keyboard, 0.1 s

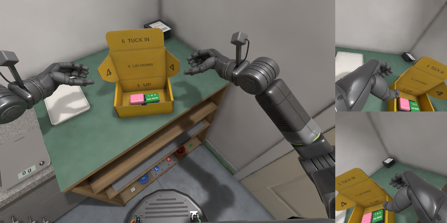R 72 343 436, -86 47 21, 25 1 97, 52, tips 15 13 124, 21 80 125, 4 80 125, -12 81 122, -27 83 109. L -267 343 388, 77 47 44, 50 -2 -86, 52, tips 15 -13 125, 21 -80 125, 4 -80 125, -12 -81 122, -28 -83 109. Base. Head -2 52. Camera 1364, -1 82 58, 100 1 0

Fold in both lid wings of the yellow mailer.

R> f5 w13 q4 x1 L> a3 f5 w13 e4 x1
